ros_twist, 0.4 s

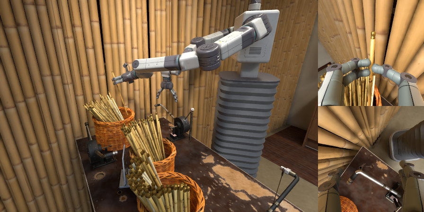R 518 94 203, 3 -21 -98, -100 8 -4, 126, tips 0 -75 145, 12 73 147, -12 74 147. L 809 330 371, 93 -11 -35, -15 -99 -8, 1, tips 0 10 129, 12 -8 130, -12 -8 130. Camera 261 1326 625, 23 -90 -36, -97 -25 -1

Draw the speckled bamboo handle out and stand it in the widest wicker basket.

right_twist: {linear: {x: 0.000, y: 0.000, z: 0.000}, angular: {x: 0.00, y: 0.00, z: 0.00}}
right_gripper: {position: 0.126}
right_thumb: {thumb_x: 0.000, thumb_y: 0.000, thumb_z: 0.000}
right_index: {index_x: 0.000, index_y: 0.000, index_z: 0.000}
right_middle: {middle_x: 0.000, middle_y: 0.000, middle_z: 0.000}
left_twist: {linear: {x: -0.012, y: -0.009, z: -0.189}, angular: {x: 0.00, y: 0.00, z: 0.00}}
left_gripper: {position: 0.000}
left_thumb: {thumb_x: 0.000, thumb_y: 0.000, thumb_z: 0.000}
left_index: {index_x: 0.000, index_y: 0.000, index_z: 0.000}
left_middle: {middle_x: 0.000, middle_y: 0.000, middle_z: 0.000}
